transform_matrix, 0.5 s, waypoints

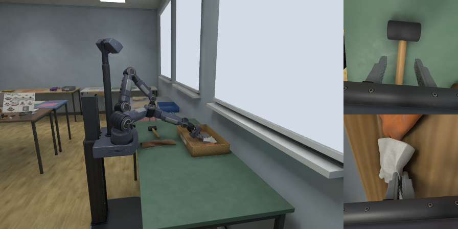R 735 16 45, 76 0 -65, -65 -1 -76, 5. L 338 381 122, 0 0 -100, 99 11 0, 51. Base. Camera 144 -1588 688, 19 95 -25, 98 -19 0
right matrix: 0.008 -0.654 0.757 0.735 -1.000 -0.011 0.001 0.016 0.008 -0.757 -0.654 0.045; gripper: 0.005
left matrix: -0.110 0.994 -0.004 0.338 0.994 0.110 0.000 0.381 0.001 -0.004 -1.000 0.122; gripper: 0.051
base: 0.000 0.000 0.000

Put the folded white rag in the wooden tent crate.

right matrix: 0.006 -0.647 0.763 0.727 -1.000 -0.008 0.001 0.016 0.006 -0.762 -0.647 0.035; gripper: 0.004
left matrix: -0.102 0.995 -0.004 0.338 0.995 0.102 -0.003 0.380 -0.003 -0.005 -1.000 0.122
base: 0.000 0.001 0.000
